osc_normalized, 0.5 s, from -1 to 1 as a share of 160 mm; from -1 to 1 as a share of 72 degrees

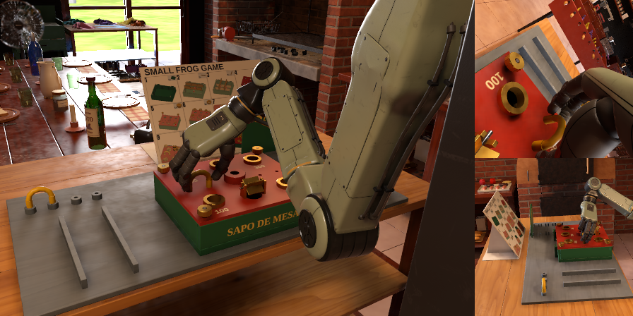R 529 138 117, 34 12 -93, -25 97 3, 56, tips 19 19 148, 31 96 150, 7 91 150, -14 52 67. Base. Camera -288 308 522, 88 -27 -39, -28 -96 3

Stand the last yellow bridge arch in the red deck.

[0.000, 0.000, 0.204, 0.000, 0.000, 0.000, -0.34, 0.007, -0.060, -0.001, -0.002, 0.057, 0.000, 0.005, 0.072, 0.001, 0.000, -0.019, 0.073, 0.000, 0.000, 0.000]
